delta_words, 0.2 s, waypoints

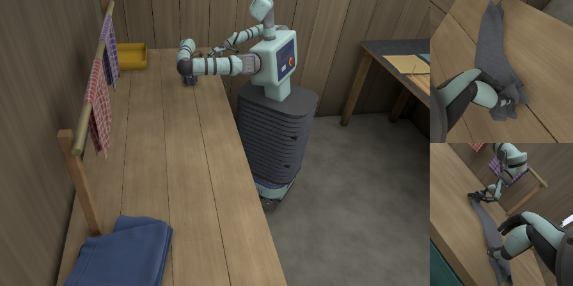R 25 1030 2005, -38 91 -17, -83 -42 -36, 40, tips 13 13 104, 18 66 105, 4 66 105. L -113 1049 1817, 10 87 -49, 16 -50 -85, 0, tips 13 -29 105, 18 -42 105, 3 -40 104. Base. Camera 1893, 2 66 75, 100 -4 0

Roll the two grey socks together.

R right 0 open 1t500499500i500500500m500500500 L left 2 down 1 away 8 tipnear 7 tipright 1t505460477i497525485m501511493 B500500500
